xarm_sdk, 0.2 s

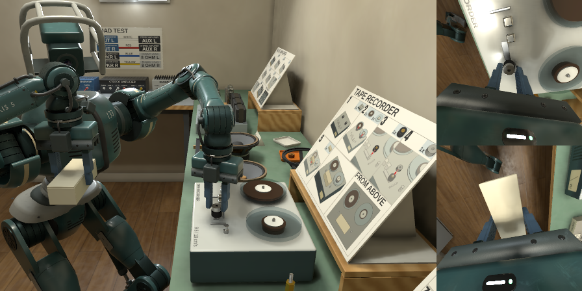R 322 -214 230, 0 0 -100, 82 57 0, 51. L 540 4 134, 0 -1 -100, 98 20 0, 28. Base. Camera 936 -611 561, -50 79 -35, 84 54 1
right.set_servo_cartesian([321.8, -213.9, 229.9, 179.8, 0.0, 124.5])
right.set_gripper_position(396)
left.set_servo_cartesian([539.9, 4.4, 134.3, 179.9, 0.3, 101.4])
left.set_gripper_position(216)
base.move(0.0, 0.0, 0.0)

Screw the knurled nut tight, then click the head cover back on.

right.set_servo_cartesian([321.7, -214.0, 230.1, 179.8, 0.0, 124.5])
right.set_gripper_position(320)
left.set_servo_cartesian([539.9, 4.3, 134.3, 179.8, 0.2, 101.3])
left.set_gripper_position(2)
